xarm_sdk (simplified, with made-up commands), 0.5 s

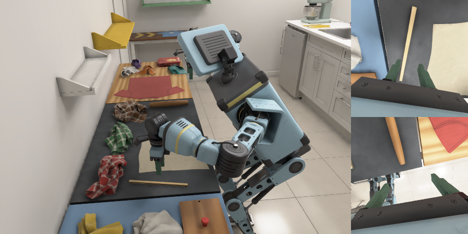R 295 -419 999, 0 0 -100, 0 -100 0, 110. L 506 351 875, 0 0 -100, -23 -97 0, 45. Base. Camera 478 1293 1600, -4 -88 -46, -100 7 -4
right.set_servo_cartesian([295.3, -418.9, 998.8, -179.9, -0.1, 0.0])
right.set_gripper_position(850)
left.set_servo_cartesian([505.6, 350.6, 875.4, 179.9, 0.2, -13.6])
left.set_gripper_position(348)
base.move(0.0, 0.0, 0.0)

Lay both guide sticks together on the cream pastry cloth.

right.set_servo_cartesian([296.2, -419.1, 997.7, -179.5, -0.1, -0.5])
left.set_servo_cartesian([506.9, 356.5, 869.4, 180.0, 0.1, -13.7])
